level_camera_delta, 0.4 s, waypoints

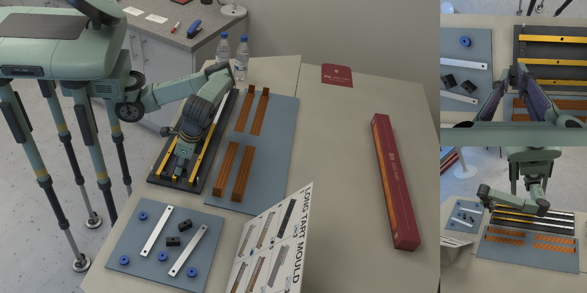R -82 820 747, -23 97 4, 22 1 98, 15. Base. Camera 933, 4 69 72, 100 -5 0

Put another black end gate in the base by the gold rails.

R505524521501503500485 B500500500
